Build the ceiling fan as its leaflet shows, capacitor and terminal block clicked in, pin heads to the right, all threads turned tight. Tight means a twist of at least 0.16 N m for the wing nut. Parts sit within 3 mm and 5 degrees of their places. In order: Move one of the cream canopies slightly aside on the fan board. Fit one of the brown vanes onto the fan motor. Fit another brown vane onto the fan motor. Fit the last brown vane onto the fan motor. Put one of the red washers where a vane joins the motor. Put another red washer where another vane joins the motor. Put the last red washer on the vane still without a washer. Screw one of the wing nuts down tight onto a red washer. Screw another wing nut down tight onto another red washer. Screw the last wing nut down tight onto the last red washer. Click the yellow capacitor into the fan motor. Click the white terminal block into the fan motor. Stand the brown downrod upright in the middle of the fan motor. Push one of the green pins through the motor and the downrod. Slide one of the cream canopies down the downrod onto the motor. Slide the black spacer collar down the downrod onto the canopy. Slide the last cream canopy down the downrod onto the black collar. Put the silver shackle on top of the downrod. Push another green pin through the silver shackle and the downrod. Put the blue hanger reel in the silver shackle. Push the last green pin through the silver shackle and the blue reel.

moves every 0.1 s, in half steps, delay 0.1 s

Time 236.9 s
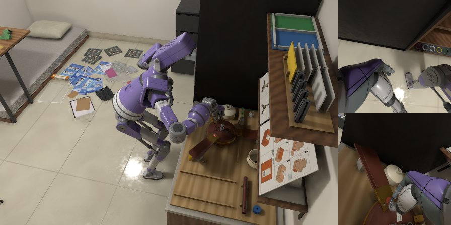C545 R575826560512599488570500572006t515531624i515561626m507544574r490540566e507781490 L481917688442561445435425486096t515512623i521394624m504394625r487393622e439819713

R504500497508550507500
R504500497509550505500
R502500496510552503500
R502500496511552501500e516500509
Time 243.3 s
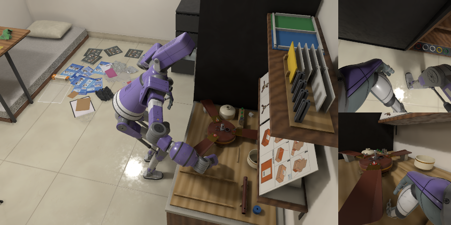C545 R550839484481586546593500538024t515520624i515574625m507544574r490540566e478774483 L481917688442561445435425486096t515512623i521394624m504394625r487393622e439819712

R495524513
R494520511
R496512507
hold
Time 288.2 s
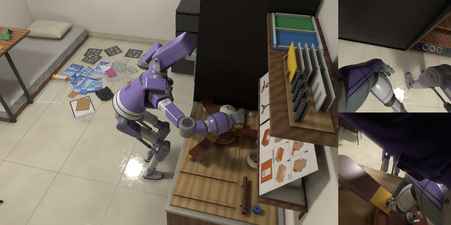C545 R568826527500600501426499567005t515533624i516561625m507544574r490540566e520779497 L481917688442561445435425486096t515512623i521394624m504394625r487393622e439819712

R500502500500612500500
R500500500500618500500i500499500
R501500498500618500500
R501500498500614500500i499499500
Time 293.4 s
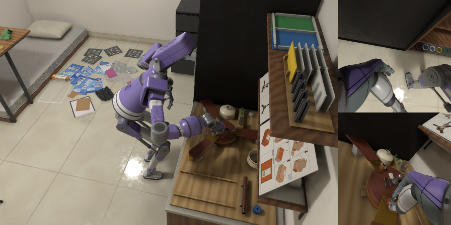C545 R568827527499600500584501554006t514532625i515561626m507544574r490540566e482774483 L481917688442561445435425486096t515512623i521394624m504394625r487393622e439819712

R501500498500590500500
R503500499500590500500t502501500
R503500499500600500500
R503500499498610499500t503501500e582520513 Le500502500
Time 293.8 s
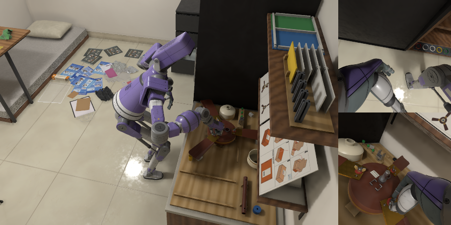C545 R568827527499600500599501489006t514532625i516562626m507544574r490540566e482774483 L481917688442561446435425486096t515512623i521394624m504394625r487393622e439819712

R503500499498616499500i500499499
R503498499498610499500
R500500500498568499500t503502499
R500500500497526501500t503503499i499501501
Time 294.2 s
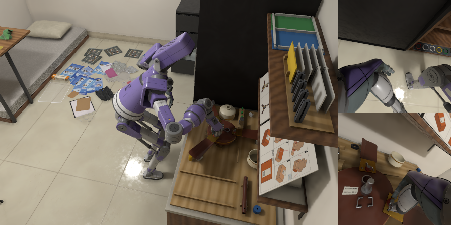C545 R568827527500600501563500422006t514531625i516561625m507544574r490540566e501778488 L481917688442561446435425486096t515512623i521394624m504394625r487393622e439819712

Ri500501501
hold
R502498501500492500500t503503499
R502492501502454501500
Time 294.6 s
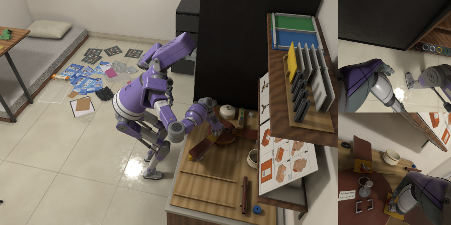C545 R568827527500600500560500420007t514531624i516562626m507544574r490540566e505779489 L481917688442561446435425486096t515512623i521394624m504394625r487393622e439819712

R502486501501410503500t504503499
R500482500502390501500
R497482501502388501500
R500486500503394499500t498499501
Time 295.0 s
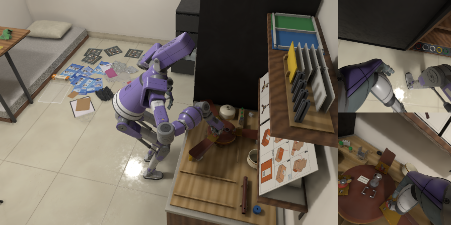C545 R568824527498600500596501472004t518534623i516562626m507544574r490540566e490776484 L481917688442561445435425486096t515512623i521394624m504394625r487393622e439819712

R500492500503404499500
R501496498503408499500t497499501
R501498498503408499500
R501498498503406499500t499500500
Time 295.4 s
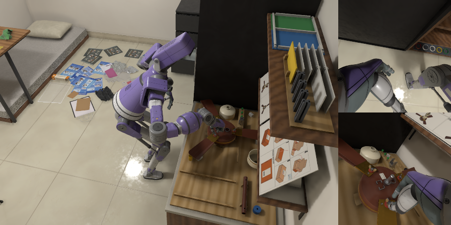C545 R568822527498600499591502542005t515533625i516562626m507544574r490540566e480773483 L481917688442561445435425486096t515512623i521394624m504394625r487393622e439819712

R500500500503402499500
R499502502501398498500
R499500502500392500500e581512514
R500500500500386500500
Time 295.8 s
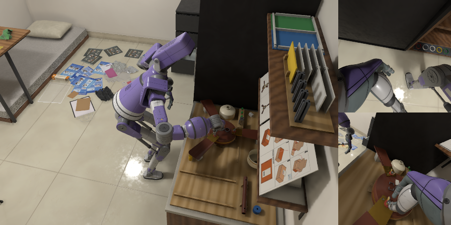C545 R568822527499600500539500592005t515533625i516562626m507544574r490540566e489775484 L481917688442561446435425486096t515512623i521394624m504394625r487393622e439819712

R502500501500386500500
R499502502500384500500e603508540
R500500500500384500500
R500498500497388501500
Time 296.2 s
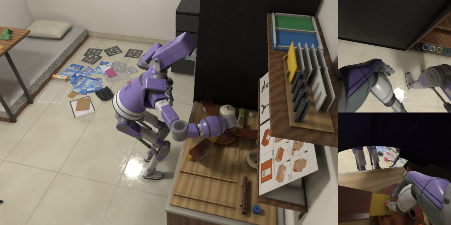C545 R568822527500600501456499590005t515533625i516562626m507544574r490540566e509778491 L481917688442561446435425486096t515512623i521394624m504394625r487393622e439819712

R500512500497422501500
R500528500497466501500
R499526497
R499512497
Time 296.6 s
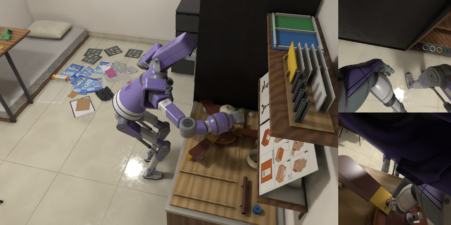C545 R568826527499600501421499561005t515533625i516562626m507544574r490540566e520780498 L481917688442561446435425486096t515512623i521394624m504394625r487393622e439819712

R500502500
hold
hold
hold
R498502499500536500500e475496484
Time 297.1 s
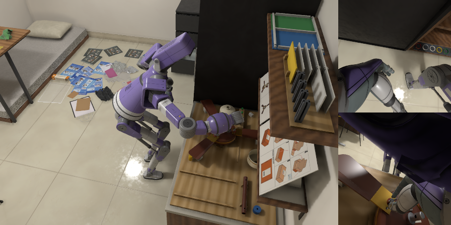C545 R568826527499600500421499561005t515533625i516562626m507544574r490540566e520780498 L481917688442561445435425486096t515512623i521394624m504394625r487393622e439819712

R498502499500570500500
R496502498501586498500
R498500499501586498500
R500500500500586500500
